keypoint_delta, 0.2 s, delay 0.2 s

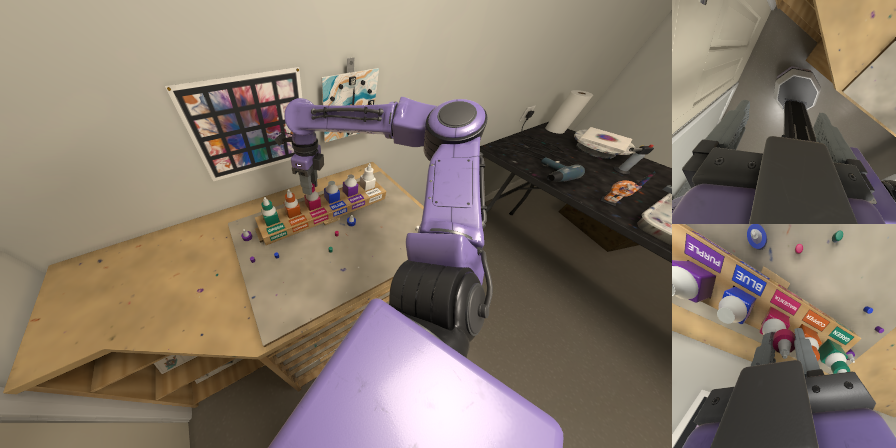R -81 446 551, 0 100 0, -35 0 -94, 31. L -368 250 -46, 0 100 0, 62 0 79, 94. Base. Head -52 48. Camera 1480, 0 75 66, 100 0 0

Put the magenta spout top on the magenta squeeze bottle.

R503499518489499495509499510 L500500499
